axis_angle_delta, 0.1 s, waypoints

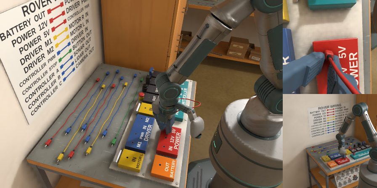R 395 116 52, -12 -12 -99, -93 37 7, 11. Base. Camera 391 710 726, 16 -75 -65, -97 -25 5

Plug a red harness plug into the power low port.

position: 0.0 0.0 -0.7; rotation: 0.17 0.63 0.75 0.4; gripper: 0.0
base: 0.1 0.0 0.0
